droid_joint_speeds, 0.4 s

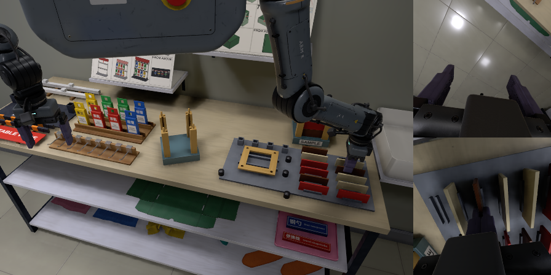R joints -2 10 70 59 -14 -68 57, 152 -633 827, 0 0 -100, -91 41 0, 5. L joints 47 83 -104 139 -49 -43 130, 151 320 1050, 0 0 -100, 0 -100 0, 94. Torso joints 686. Base. Camera -544 -45 1555, 79 -9 -61, -12 -99 -1

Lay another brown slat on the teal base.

[-0.10, -0.03, -0.02, 0.23, -0.36, -0.14, 0.37, 1.00, 0.00, 0.00, 0.00, -0.01, 0.01, 0.00, -0.01, 0.00, 0.002, 0.000, 0.000, 0.000]
